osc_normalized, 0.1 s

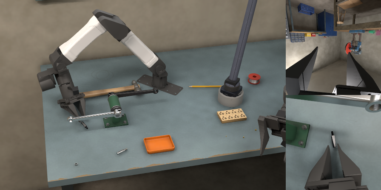R 446 -411 23, 20 50 -84, 92 -38 -1, 20. L 350 297 112, 95 0 -31, 6 98 19, 75. Camera 1498 555 1128, -68 -45 -58, -55 84 0

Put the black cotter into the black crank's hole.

[-0.001, -0.001, -0.020, 0.019, -0.001, -0.001, 0.46, 0.000, 0.000, 0.000, 0.000, 0.000, 0.000, -1.00]
